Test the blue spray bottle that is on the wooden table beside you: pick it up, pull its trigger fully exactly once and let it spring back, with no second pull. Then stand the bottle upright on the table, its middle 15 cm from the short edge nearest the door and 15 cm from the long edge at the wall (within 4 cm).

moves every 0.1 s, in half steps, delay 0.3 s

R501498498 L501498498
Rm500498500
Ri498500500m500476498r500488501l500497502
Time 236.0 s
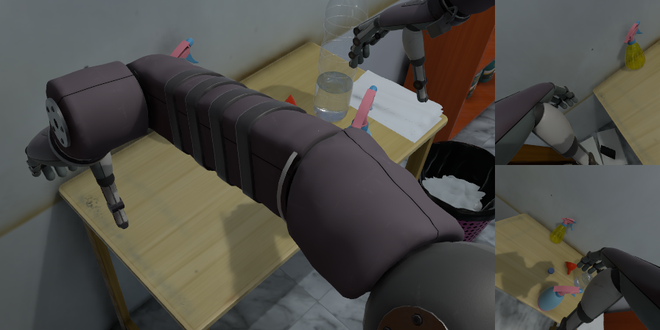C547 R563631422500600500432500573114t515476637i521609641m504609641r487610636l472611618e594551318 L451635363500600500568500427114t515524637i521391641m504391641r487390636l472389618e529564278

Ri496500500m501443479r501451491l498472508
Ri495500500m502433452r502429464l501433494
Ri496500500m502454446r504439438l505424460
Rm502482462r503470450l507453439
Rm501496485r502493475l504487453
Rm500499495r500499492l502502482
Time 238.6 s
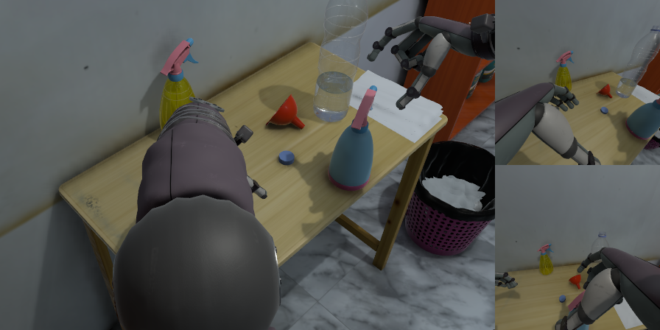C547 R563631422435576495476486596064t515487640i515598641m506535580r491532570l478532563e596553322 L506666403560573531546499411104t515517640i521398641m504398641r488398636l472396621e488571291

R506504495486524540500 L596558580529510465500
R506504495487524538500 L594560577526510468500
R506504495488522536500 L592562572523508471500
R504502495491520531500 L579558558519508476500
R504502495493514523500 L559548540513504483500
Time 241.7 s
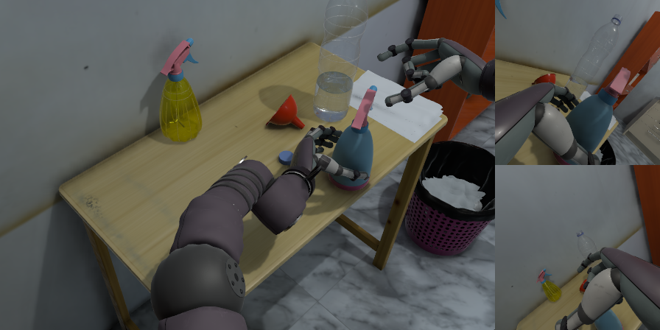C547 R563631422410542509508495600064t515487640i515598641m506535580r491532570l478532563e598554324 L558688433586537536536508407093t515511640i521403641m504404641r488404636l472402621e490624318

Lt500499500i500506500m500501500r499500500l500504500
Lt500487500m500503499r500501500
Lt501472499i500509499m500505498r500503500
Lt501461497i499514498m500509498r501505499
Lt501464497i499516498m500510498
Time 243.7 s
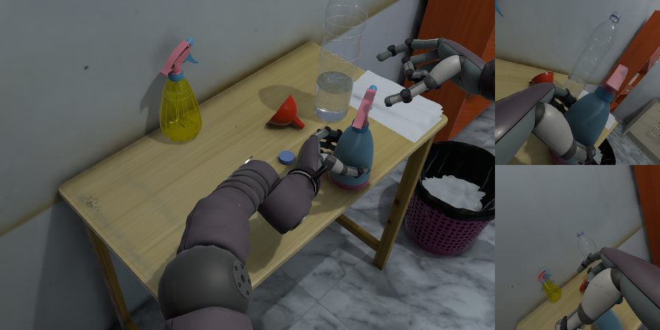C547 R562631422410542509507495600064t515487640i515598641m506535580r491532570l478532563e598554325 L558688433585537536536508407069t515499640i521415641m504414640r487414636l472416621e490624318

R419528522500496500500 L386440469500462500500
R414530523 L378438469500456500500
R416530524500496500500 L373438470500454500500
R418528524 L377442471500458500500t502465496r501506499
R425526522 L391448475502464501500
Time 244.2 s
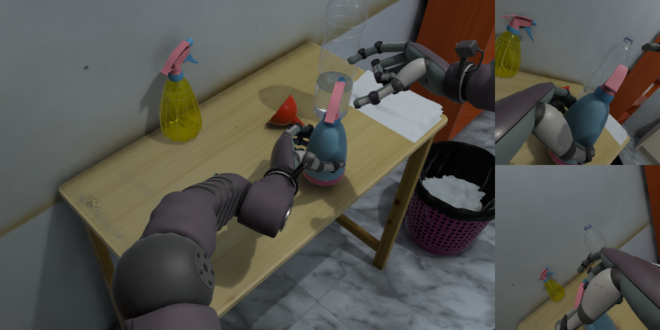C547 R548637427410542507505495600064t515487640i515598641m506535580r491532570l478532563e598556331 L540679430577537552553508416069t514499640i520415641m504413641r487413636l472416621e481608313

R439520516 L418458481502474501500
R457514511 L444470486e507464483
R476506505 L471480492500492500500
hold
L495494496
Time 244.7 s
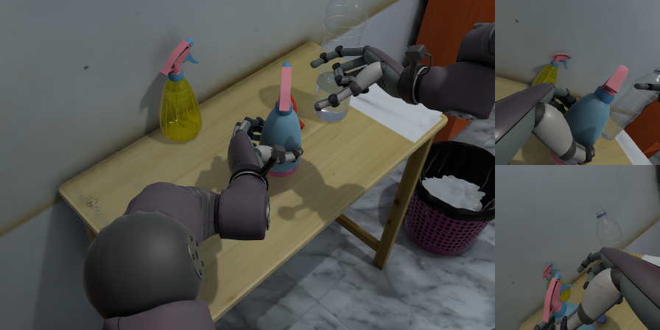C547 R535642432410542506504495600064t515487640i515598641m506535580r491532570l478532563e596560340 L519671427563538568571508430069t514499640i520415641m504414641r487414636l472416621e480594307

Lt503465496
L499496498
hold
hold
hold
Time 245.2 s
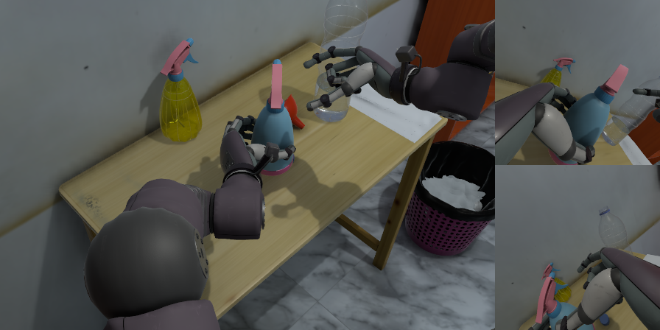C547 R533642433410542506504495600064t515487640i515598641m506535580r491532570l478532563e596560340 L517670427562538569572508431069t514499640i520415641m504414641r487414636l472416621e481592306

L501494498
L502494499
hold
hold
R501498496
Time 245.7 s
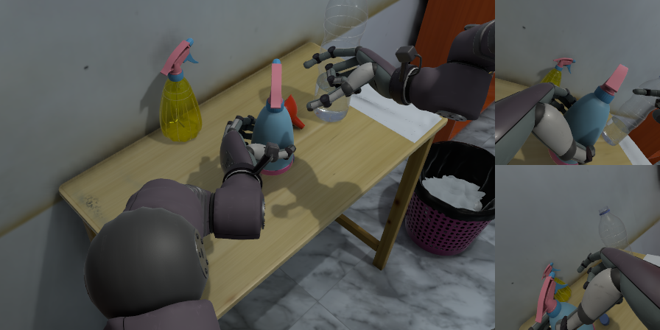C547 R533642433410542506504495600064t515487640i515598641m506535580r491532570l478532563e596560340 L517670427562538569572508431069t515499640i520415641m504414641r487414636l472416621e482592306

hold
hold
R488502497
R473508499502500501500
R451520498
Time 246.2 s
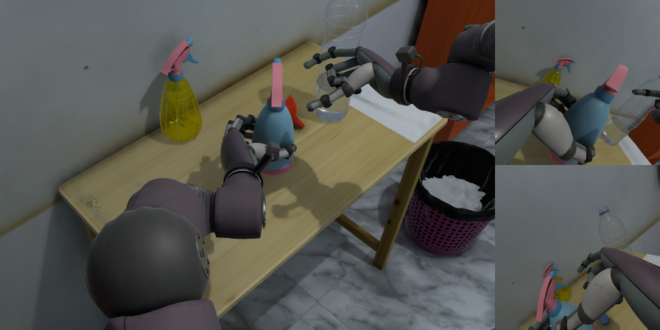C547 R534643432410542506504495600064t515487640i515598641m506535580r491532570l478532563e596560340 L517669427562538569572508431069t515499640i520415641m504414641r487414636l472416621e482592306

R436528498504502501500
R434528498
R442524498i500501500
R459516499t500505501i500495500m500500499r500500499l500500499
R473510499500500500500t500501500i500498500m500499500r500499500
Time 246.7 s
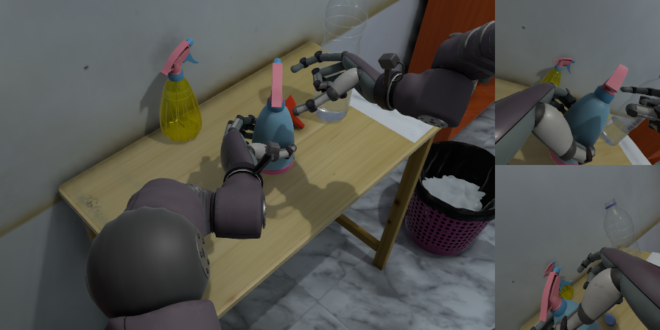C547 R525646433409542507505494600064t515487640i515598641m506535580r491532570l478532563e594563345 L517670427562538569572508431069t515499640i520415641m504414641r487414636l472416621e482592306

Rt500507501i500493500m500500499r500500499
Rt500499499i500501499m500500501r500500501
Rl500500501
Rt500500499i500500499
Rt500503501i500493501m500500499r500500499l499500500
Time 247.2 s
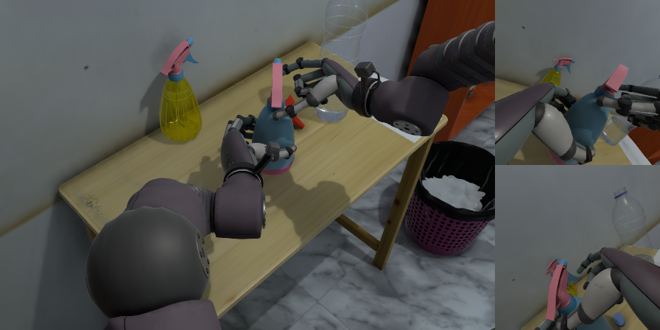C547 R519649433409542507505494600057t515492641i515592641m506535580r491532570l478532562e593564348 L517669427562538569572508431069t515499640i520415641m504414641r487414636l472416621e482592306

Rt500505500i500494501m500500499r500500499l499500500
R499498496t500512500i500487501l500500499
R500498494t500509500i500489500r500500501l501500500
Rt500499500i500498500
R500498492t500513501i500485498m500500498r500500499l500500499
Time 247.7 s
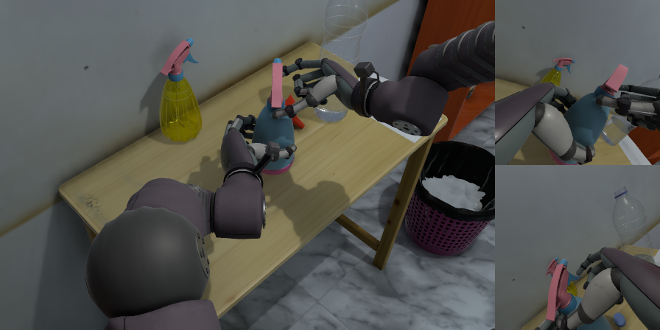C547 R519649433409542507505494600051t515495640i515587641m506535580r491532570l477532563e593564348 L517669427562538569572508431069t515499640i520415641m504414640r487414636l472416621e482592306

R501498490t501530500i501470494m500500496r500500496l500500497
R501498490t502542496i502460489m500500496
R501498490i503466490m500500496r500500496l500500497
R500496492t502541491i504466488m500500496r500501496l500501497
Rt501540491i504466488m500500496l500501497
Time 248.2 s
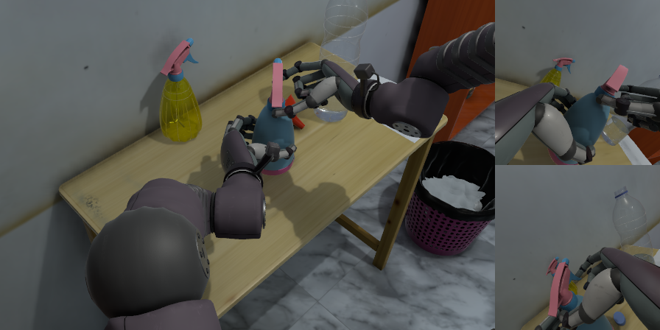C547 R519649432409542507505494600036t516504641i515575640m506535576r491532567l478532560e593564347 L517669427562538569572508431069t515499640i520415641m504414641r487414636l472416621e482592306

R500496494m500500496r500501497l500501497
R500496494m500500496r500501497l500501497
hold
Rm500501497r500501497l500501497
hold
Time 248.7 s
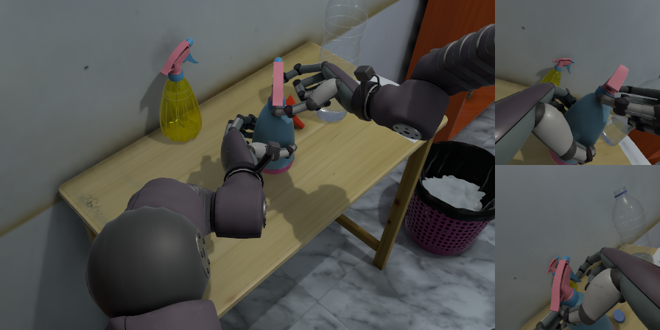C547 R519649431409542507505494600033t517507640i516575640m506535570r491533562l478533555e593564347 L517669427562538569572508431069t515499640i521415641m504414640r487414636l472416621e482592306

R501496496i502464487m500501498r500501498l499501498
Rm500501498r500502498l499501499
hold
R501498496
Rt501529496i503472492l500501500
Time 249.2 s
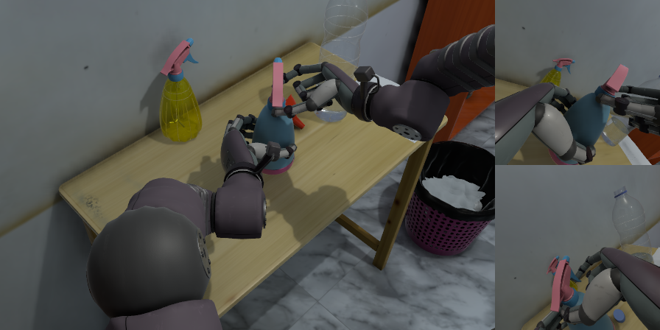C547 R519649431409542507505494600034t516507640i515575640m507537566r491535558l477535552e593563346 L517669427562538569572508431069t515499640i521415641m504414640r487414636l472416621e482592306

R501498498t500510499i501490498l500501500
Rt500499500i500501500l500499500
R500496500t500497500i499503500l500499500
R500498500t501496500i500501500
R500498500t501486499i500509500m500498506r500498505l501498505
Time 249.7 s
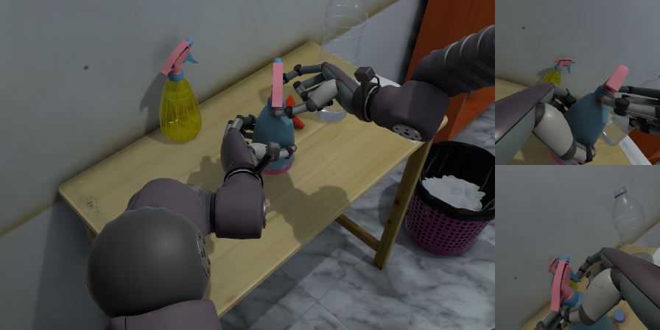C547 R519649431409542507505493600038t515505640i515580641m507537565r491536557l477535552e593564347 L517670427562538569572508431069t515499640i521415641m504414640r487414636l472416621e482592306

R499500502t501480498i500516499m500499507r500496508l501497506
R499500502i499516499m500500509r500496508l501497507
R499498504t500495500i499511499m500500508r500499507l500499506
R501496504t500502501i499500500m500499507r500500505
R501496504i500495501
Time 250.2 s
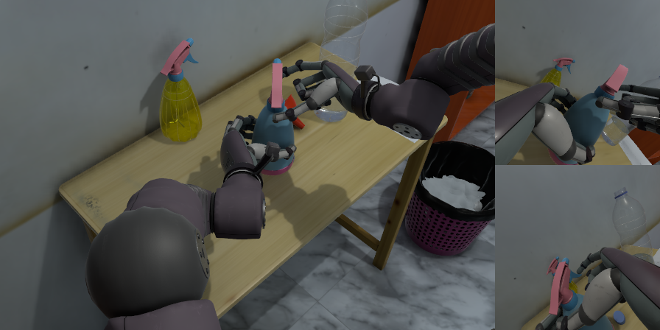C547 R519649432409542507505493600064t516486639i515597641m506536571r491533563l478532557e593564347 L517669427562538569572508431069t515499640i520415641m504414641r487414636l472416621e482592306

Rl500500501
R499496502t500501500m500500501l500500501
Ri500499500
hold
R501498498
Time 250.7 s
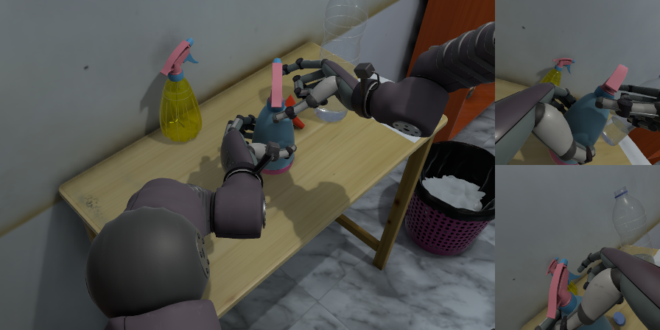C547 R519649433409542507505494600065t515486640i515598641m506535579r491532570l478531562e593564348 L517669427562538569572508431069t515499640i520415641m504414641r487414636l472416621e482592306

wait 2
R516490496r500500501
R535482495 L497496497
R569466493 L487498496
R596452490 L468500495
R608446487 L438502492
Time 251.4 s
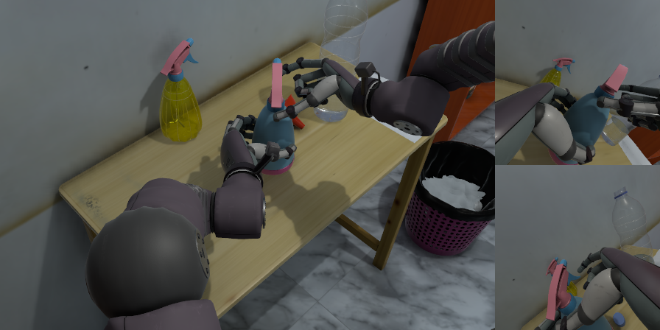C547 R521648433409542507505493600064t516486640i515597641m506535580r491532570l478531563e594564347 L517670427562538569572508431069t515499640i520415641m504414641r487414636l472416621e482592306

R602446486 L405506491
R579458485 L378510490
R556468487 L362512489
R532480490 L354512487
L349512488
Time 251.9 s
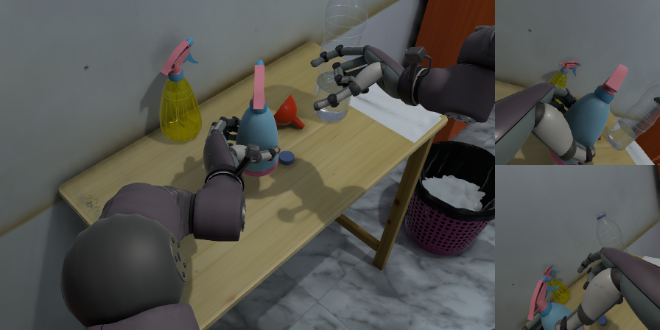C547 R538640431409542508505493600064t515486640i515597641m506535580r491532570l478531563e596559338 L507671427562538569572508431069t515499640i520415641m504414641r487414636l472416621e477593305

R506494495 L348516485498500499500
L350522486
L358540486
L374556489
L409564490m501512498r500505500
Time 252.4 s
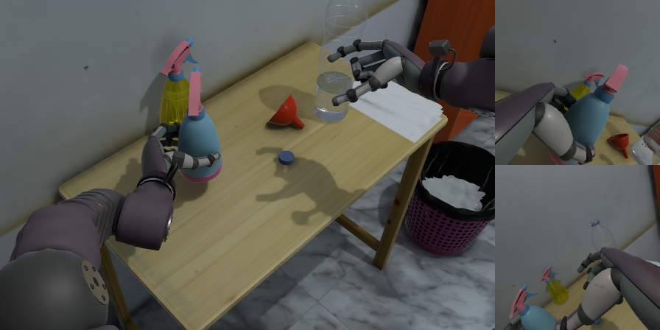C547 R543637430409542507505494600064t515486640i515597641m506535580r491532570l478531563e597557334 L478674426562538568572508431069t515499640i520415641m504414641r487414636l472416621e460599301

L445562495
L474546495
R501498496 L488530497
L497514497
hold
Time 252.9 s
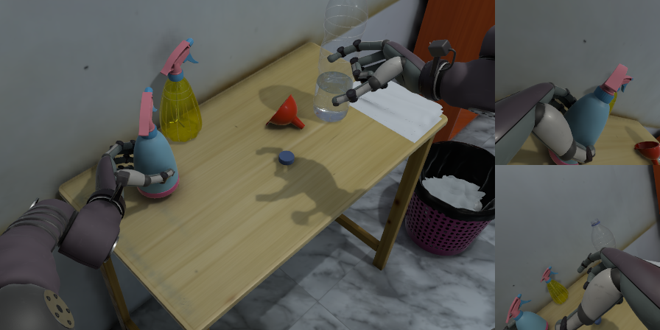C547 R543637430409542507505494600064t515486640i515597641m506535580r491532570l478531563e597557334 L458686425563538568572507430069t515499640i520415641m504414641r486414636l472416621e451613300

hold
hold
hold
L501500498t502474498i500513499m501509499r500504500
Lt500491500i500504500m500503500r500501500
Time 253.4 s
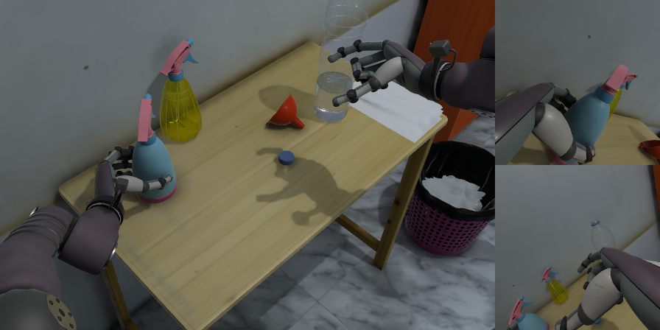C547 R544637430409542507505494600064t515486640i515597641m506535580r491532570l478531563e597557334 L458688425562538568572507431069t515499640i521415641m504414641r486414636l472416621e450614300

Lt500501500i500499500m500499500r500499500l500499500
Lt500503500i500497500m500497500r500497500l500496500
Lt500504500i500495500m500495500r500495500l500494500
Lt500510500i500490500m500490500r500490500l500489500
Li500493500m500494500r501495500
